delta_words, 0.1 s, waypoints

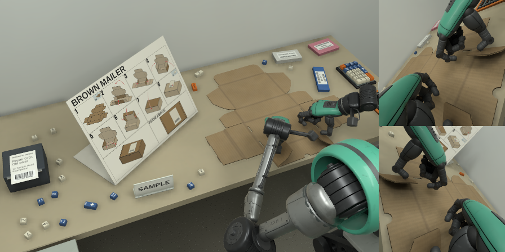R 411 1060 1053, -14 99 5, -89 -15 43, 32, tips 20 14 107, 16 78 107, 6 43 75, -10 41 66, -21 39 60. L 291 1062 1000, 3 99 12, -25 13 -96, 30, tips 20 -15 107, 16 -78 107, 6 -44 74, -10 -40 66, -21 -39 60. Base. Camera 1089, 0 70 71, 100 0 0

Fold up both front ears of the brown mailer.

R left 10 down 25 near 5 tipaway 0 close 1t497500500m500500500r500499500l499500500 L right 9 down 25 away 4 tipaway 0 open 1t497501500i500500500m500500500r500500500l500500500 B500500500
